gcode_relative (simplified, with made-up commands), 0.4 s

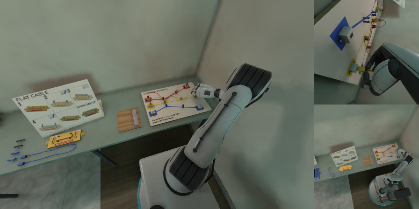R 597 -409 864, 79 -24 -56, 29 96 -1, 0, tips 25 52 155, 26 81 157, 9 62 105, -14 57 94, -30 56 85. Base. Camera 13 134 1580, 59 -18 -78, -29 -96 0

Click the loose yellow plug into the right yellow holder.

G91 G1 X0.7 Y-0.1 Z0.0
M100 (thumb) 0.5 4.5 -0.8
M100 (index) 0.5 -2.1 -0.8
